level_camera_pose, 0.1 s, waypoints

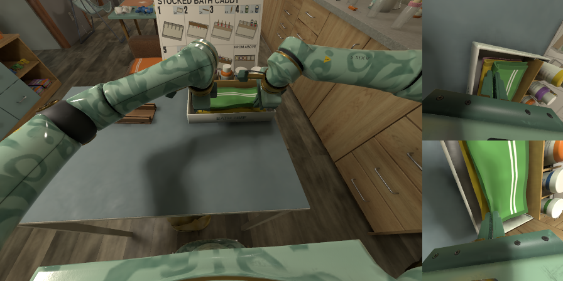R 163 356 412, -4 91 41, -5 -41 91, 5. L -30 354 402, -1 91 42, -6 -42 91, 4. Base. Head -4 55. Camera 410, 0 82 57, 100 0 0
R541589353496591541495459591005 L493589351499591542494458591004 B500500500 E500500

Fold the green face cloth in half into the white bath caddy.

R541589353496591541495459591004 L492589350499591541494459591004 E501500
